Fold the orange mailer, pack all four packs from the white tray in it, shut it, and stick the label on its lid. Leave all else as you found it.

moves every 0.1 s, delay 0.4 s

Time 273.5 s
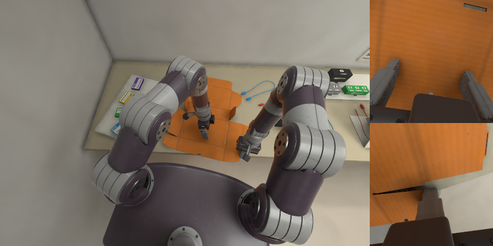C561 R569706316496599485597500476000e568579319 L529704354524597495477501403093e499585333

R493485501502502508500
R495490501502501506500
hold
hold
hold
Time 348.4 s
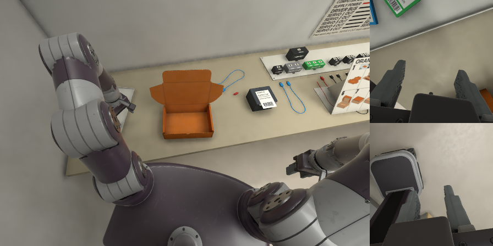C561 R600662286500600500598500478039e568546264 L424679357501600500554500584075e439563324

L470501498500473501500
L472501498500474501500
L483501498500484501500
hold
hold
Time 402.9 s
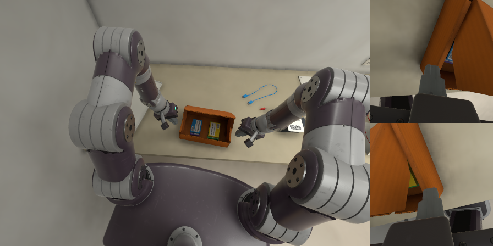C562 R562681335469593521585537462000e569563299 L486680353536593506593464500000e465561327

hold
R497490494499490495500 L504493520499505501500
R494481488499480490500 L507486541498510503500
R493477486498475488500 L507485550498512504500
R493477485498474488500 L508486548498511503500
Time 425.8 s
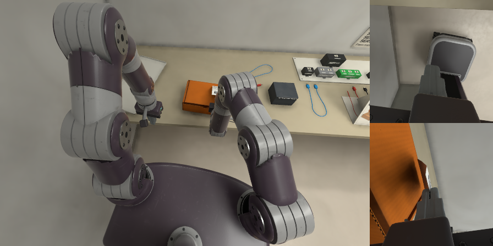C562 R541675387517524596504403523000e532592326 L464664343500600500598500479000e463543314

R501499499
hold
R501499499
R502499499
hold
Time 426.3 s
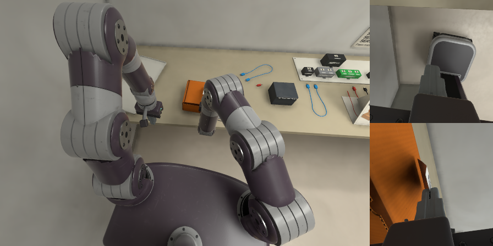C562 R533675388518526595505403525000e525592324 L464664343500600500598500479000e462543314

hold
hold
R501509499 L509501515502512501500
R501519499500500499500 L519502532504524502500
R502523500 L523503540504528503500
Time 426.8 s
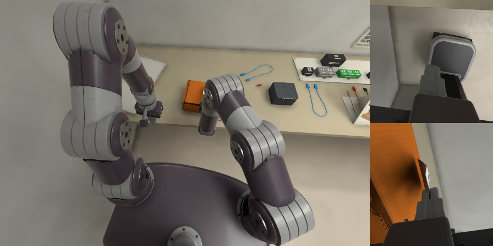C562 R533675388518526595505403525000e525592324 L464664343500600500598500479000e463543314

R501521500 L523502540505529503500
R501512499 L523502539505529503500
R500503498 L523502538506529503500
L523502539506529502500
L523502539505529502500
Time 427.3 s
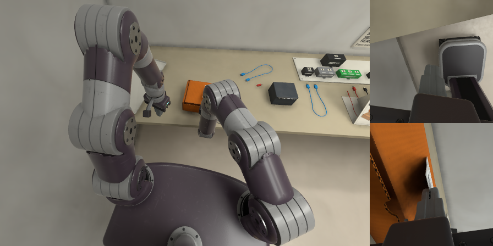C562 R533683388518526595504403525000e525598325 L472665356497600505586505448000e467547319

L524502540505529503500
L524502540506529503500
L524502539505529502500
L523502539505529502500
L523502539506529502500
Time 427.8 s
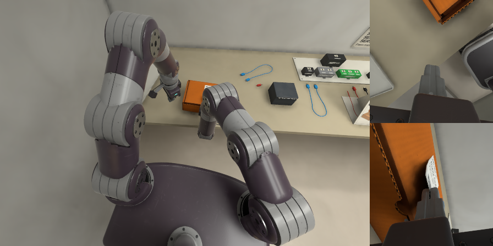C562 R533685388518526595504403525000e525602325 L484667377497599515547514413000e474554327

L526503537506527502500
L535507529505519502500
L545512519504510501500
L551515512504504499500
L554516510504501499500
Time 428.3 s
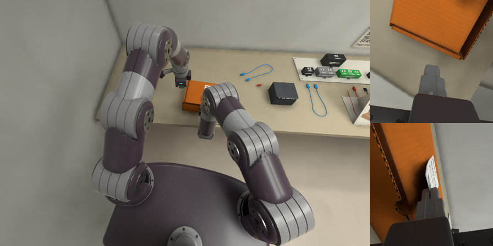C562 R533685388518526595504403525000e525601325 L496668399503597523496523403000e479565335

L554517509504500499500
L551517508
L532520504502500499500
L512522501
L501519499
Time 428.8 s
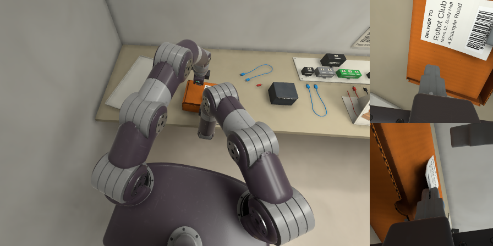C562 R533685388518526595504403525000e525601325 L521676408505596528482528406000e491580340

L499514498
L499507499
hold
L500505499
hold
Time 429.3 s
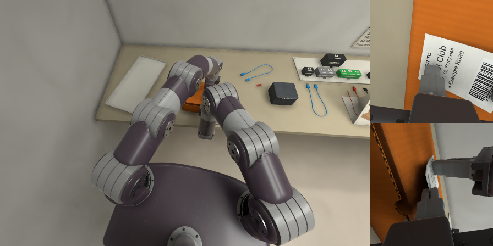C562 R533685388518526595504403525000e525601325 L532686410505595530482530406000e499596340

R500500499500500501514
R500500499500500501509
R500499499
hold
hold
hold
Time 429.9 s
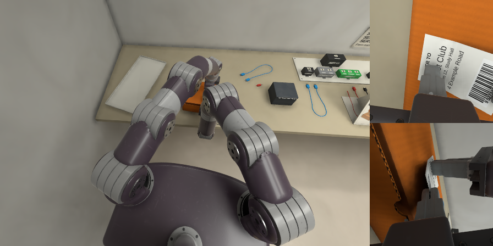C561 R533685388518525595504403525004e525602326 L532686411506595530482531407000e499597341

R500499498
R499498493
R498497488
R498496485
R498495483
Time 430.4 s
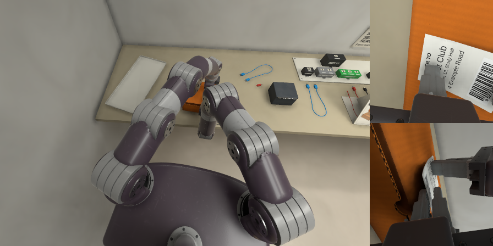C561 R533685388518526595505403525009e525602326 L532686411506595530482531407000e499597341

R501492479
R508489475
R526488477
R544488481500500499500
R553489483 L500505498
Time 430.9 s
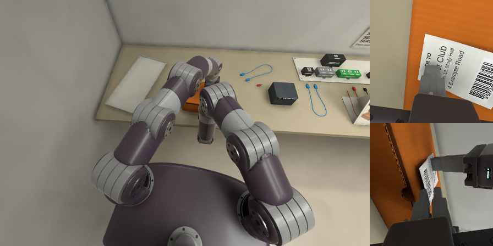C561 R532683381517526595505403525009e522600324 L532686411506595530482531407000e499597341

R554489483
R554489483e562496508 Le500505500
R551490484
R532494489
R512498495
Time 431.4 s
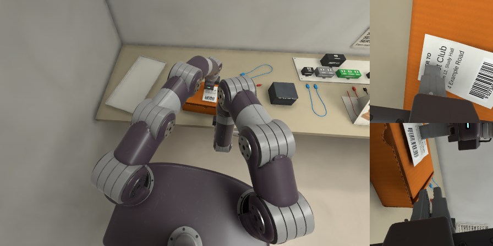C561 R550677370517526595504404526009e534594326 L532686411506595530482531407000e499597341

hold
hold
R500499500
hold
R500499501
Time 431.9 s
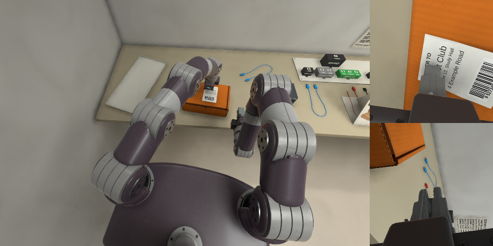C561 R567675364517526595505403526009e557593327 L532687411505595531482531407000e499598341

R500500501
hold
hold
hold
L507498497
L513492493
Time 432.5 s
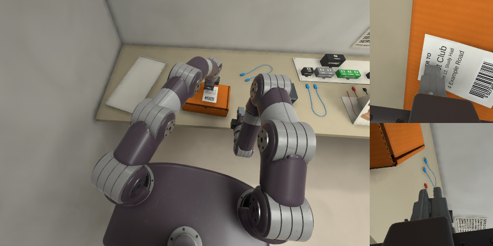C561 R567675364518526595504403525009e558593327 L532687411505595531482531407000e499598341

L508492479
L498497466
L494505473
L496510489
L499508498
hold
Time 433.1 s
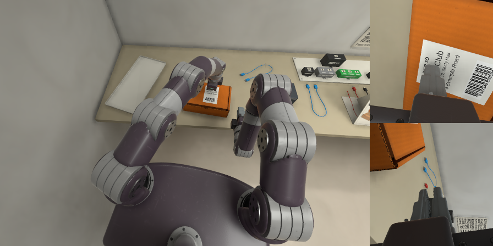C562 R567675364518526595505403526009e557593326 L535685406505595530482531406000e500594338

L499497499
L499491496
L496491481
L493497466
L494506472
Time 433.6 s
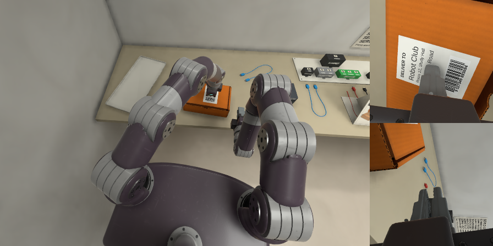C561 R567675364518526595505403525009e558593327 L534687400505595530482531407000e501590337

L497511489
L499509499
L499502500
L499493500
L499484500
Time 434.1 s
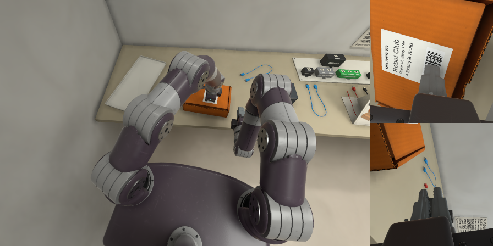C561 R567675364518526595505403525009e557593327 L532686391506595531482531407000e501582333

L499485500
L499493498
hold
hold
R500499500500500500540 L493484498500500500540
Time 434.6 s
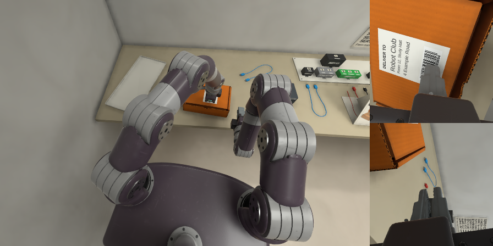C562 R567675364518526595505403526009e557593326 L532685390505595530482531406000e501581332

R500499499500500500540 L483471495499500500540
R499498498500500500535 L467472493497500501540
L453480493495500501521
L446484494494500501500e468481498
R499500500 L445485494494499501500e467484498
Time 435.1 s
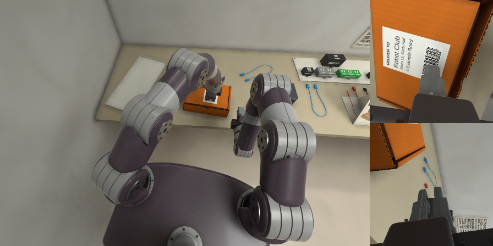C562 R567675364518526595505403526026e557593326 L531681390505595530482531406008e500578331

L445484494494499502500e468484498
L445483494494500502500e470484499
L445485493494500502500e470486499
L449486494494500501500e473488499
L468491496e483494500
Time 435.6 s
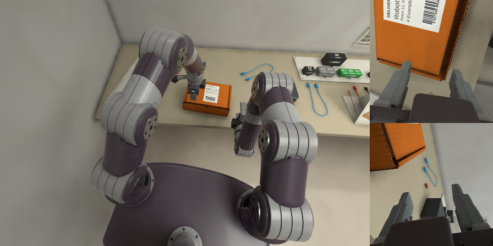C562 R567673364517526595505404526061e558591326 L508668387505597523482523404059e485562329

L488496497e495499500
Le500501501
hold
hold
hold
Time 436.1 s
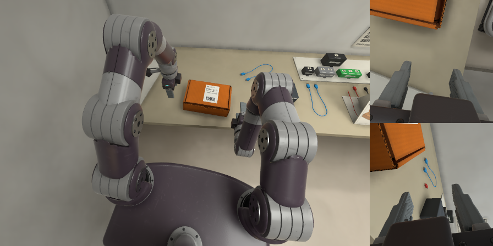C562 R567673364517526595505403526061e558591326 L483662385503599514482515403059e472556328

hold
R499499498
hold
hold
hold
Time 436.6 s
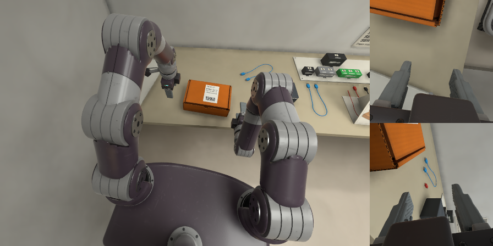C562 R567673364518526595505403526061e558591326 L483661384503599514482514403059e471556328

hold
hold
hold
hold
hold
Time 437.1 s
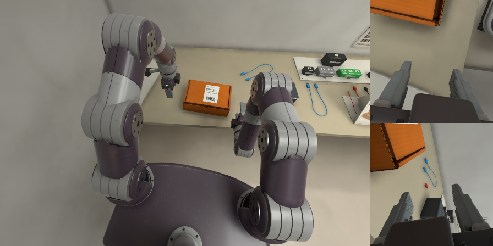C562 R567673364518526595505403526061e557591326 L483661384503599514482514403059e471556328

hold
hold
hold
hold
hold
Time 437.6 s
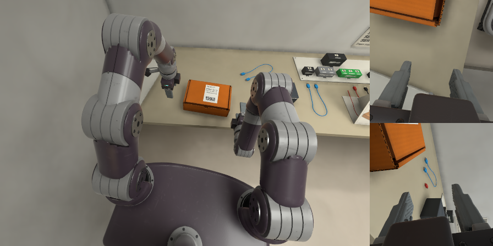C562 R567673364518526595505403526061e557591326 L483661384503599514482514403059e471556328

done
